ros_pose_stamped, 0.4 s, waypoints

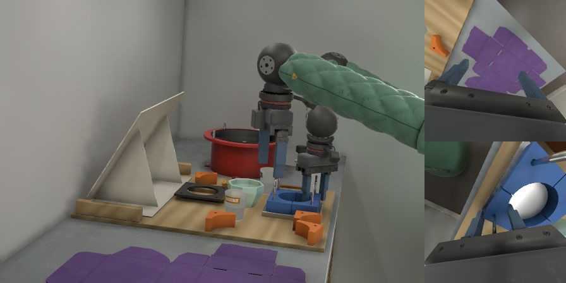R 576 -195 48, 1 0 -100, 93 38 1, 49. L 824 197 234, 0 0 -100, 0 100 0, 110. Base. Camera 1236 1571 576, -20 -96 -21, -98 19 7
right_pose: {position: {x: 0.5758, y: -0.1953, z: 0.0476}, orientation: {x: 0.559, y: 0.829, z: 0.003, w: 0.003}}
right_gripper: {position: 0.0489}
left_pose: {position: {x: 0.8242, y: 0.1973, z: 0.2336}, orientation: {x: 0.000, y: -1.000, z: -0.001, w: 0.001}}
left_gripper: {position: 0.1100}
base: {forward: 0.0000, left: 0.0000, turn_left: 0.000}

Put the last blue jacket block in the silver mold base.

right_pose: {position: {x: 0.5754, y: -0.1954, z: 0.0472}, orientation: {x: 0.559, y: 0.829, z: 0.003, w: 0.002}}
right_gripper: {position: 0.0689}
left_pose: {position: {x: 0.8242, y: 0.1971, z: 0.2336}, orientation: {x: 0.000, y: -1.000, z: -0.001, w: 0.001}}
